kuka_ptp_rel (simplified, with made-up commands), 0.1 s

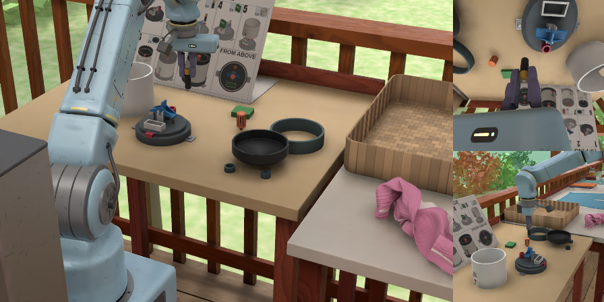R joints -13 44 0 71 -22 77 -23, 662 141 956, -1 -1 -100, -26 97 -1, 13. Torso joints 477. Camera -670 -627 1572, 79 39 -47, 44 -90 0

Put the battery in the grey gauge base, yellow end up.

PTP_REL {A1 -1.25, A2 1.53, A3 -0.28, A4 -1.25, A5 0.47, A6 -0.55, A7 2.71}
GRIP(3.4)
